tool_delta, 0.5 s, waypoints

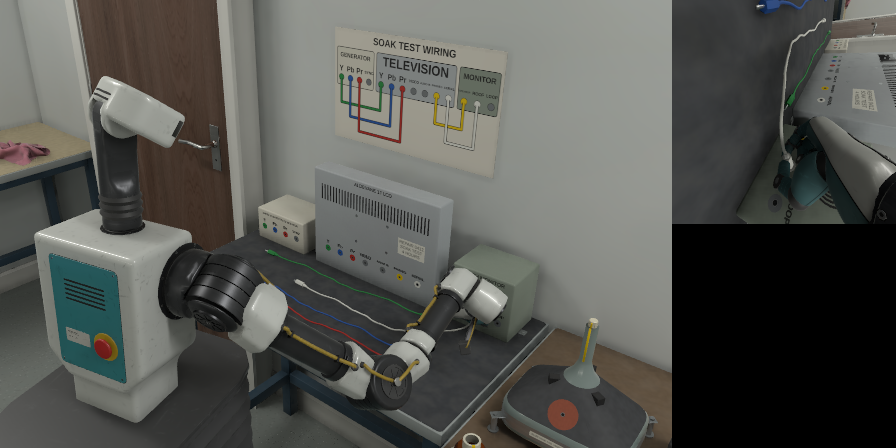R 335 885 1268, 56 68 47, -72 12 68, 0, tips 18 37 103, 19 56 107, 6 45 63, -10 43 56, -22 42 51. Base. Camera 1703, 0 44 90, 100 0 0

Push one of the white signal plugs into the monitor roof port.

R496500499489499512500t504522488i505477483m500499501r500500500l500500500 B500500500
